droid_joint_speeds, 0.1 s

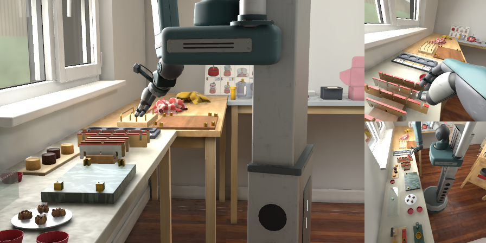R joints 42 58 132 -62 46, 423 -281 136, 56 7 -82, 22 -97 6, 12, tips 15 33 125, 21 60 125, 4 60 125. Torso joints 837. Base. Camera -280 1150 356, 35 -92 -16, -93 -36 -1

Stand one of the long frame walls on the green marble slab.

[0.00, 0.00, 0.01, -0.01, 0.00, 0.88, 0.000, 0.000, 0.000, 0.000, 0.000, 0.000, 0.000, 0.000, 0.000, 0.000, 0.187, 0.000, 0.05]
